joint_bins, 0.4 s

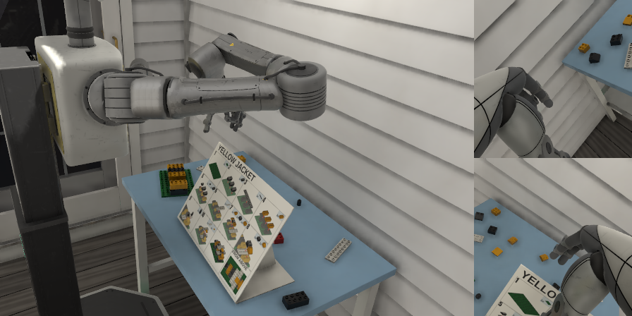R joints 83 61 -62 138 -107 88 -85, 411 -103 1084, -14 10 -99, 99 5 -14, 88, tips 10 -1 134, 26 103 136, 7 103 135, -11 43 71. L joints -12 60 6 126 59 -64 6, 474 471 901, 0 0 -100, -94 33 0, 49, tips 11 -6 134, 16 -95 135, 7 -47 80, -11 -44 71. Torso joints 753. Base. Camera -170 -1097 1572, 49 74 -46, 85 -52 6

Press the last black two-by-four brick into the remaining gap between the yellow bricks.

102 196 136 131 137 99 77 216 128 128 128 128 128 128 128 128 128 128 128 128 128 128 128 128 128 128 128 123 128 128 128 128 128 128 128 128 128 128 128 128 128 128 128 128
